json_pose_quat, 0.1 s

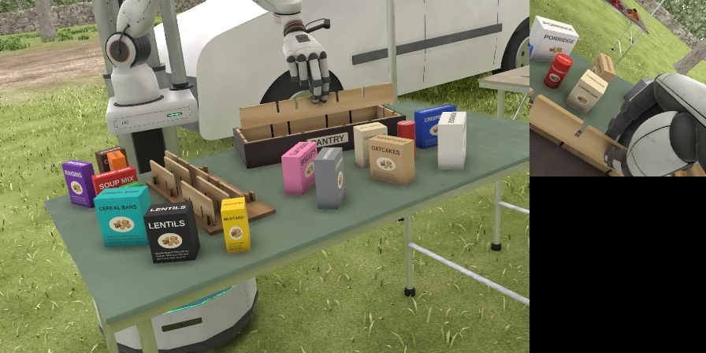R 500 502 156, 17 -1 -99, 99 -2 17, 1, tips 21 56 176, 33 78 177, 9 78 177, -15 61 79, -31 59 72. Base. Camera 1948 50 491, -92 17 -34, 23 97 -12
{"arm": {"position": [0.500, 0.502, 0.156], "rotation": [0.061, 0.711, 0.698, 0.056], "gripper": 0.001, "thumb": [0.021, 0.056, 0.176], "index": [0.033, 0.078, 0.177], "middle": [0.009, 0.078, 0.177], "ring": [-0.015, 0.061, 0.079], "little": [-0.031, 0.059, 0.072]}, "base": [0.000, 0.000, 0.000]}

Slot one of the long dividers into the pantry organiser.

{"arm": {"position": [0.500, 0.503, 0.144], "rotation": [0.059, 0.715, 0.695, 0.055], "gripper": 0.000, "thumb": [0.021, 0.073, 0.170], "index": [0.032, 0.070, 0.175], "middle": [0.008, 0.071, 0.174], "ring": [-0.014, 0.060, 0.079], "little": [-0.031, 0.059, 0.073]}}
